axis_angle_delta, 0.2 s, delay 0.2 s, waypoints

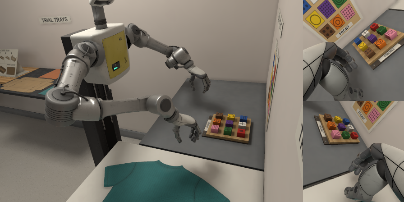R 584 -266 912, -2 0 -100, 76 64 -1, 38, tips 14 24 134, 25 78 136, 7 78 136, -11 79 131. L 534 175 932, 3 0 -100, -99 13 -3, 49, tips 13 -18 134, 25 -84 136, 7 -84 136, -11 -84 131. Base. Camera 831 -1017 1528, -41 78 -47, 91 41 -11

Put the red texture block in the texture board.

right position: 0.1 0.0 0.0; rotation: -0.09 -1.00 -0.01 0.4; gripper: 3.9; thumb: 0.0 0.0 0.0; index: -0.1 0.0 0.0; middle: 0.0 0.1 0.0; ring: 0.0 0.0 0.0
left position: -0.5 0.4 0.1; rotation: 0.37 0.93 0.00 0.3; gripper: 4.9; thumb: 0.0 0.0 0.0; ring: 0.0 0.0 0.0
base: 0.1 0.0 0.0
